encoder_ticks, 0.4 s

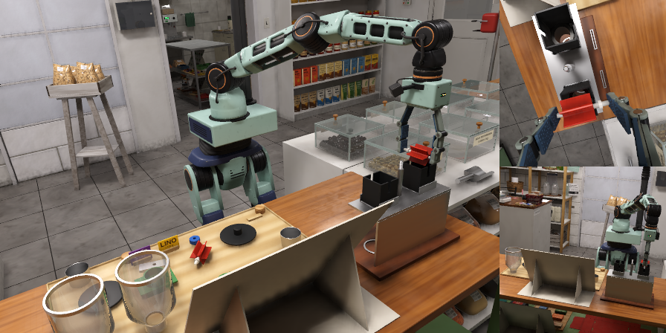R joints -29 63 -38 37 32 86 98, 680 198 251, 0 -2 -100, -100 3 0, 85. Torso joints 438. Base. Camera 1256 -618 647, -80 45 -41, 52 85 -8
1721,2770,1621,2475,2413,3022,3169,85,438,0,0,2048

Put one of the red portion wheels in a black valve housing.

1716,2772,1621,2484,2412,3011,3168,75,438,0,0,2048
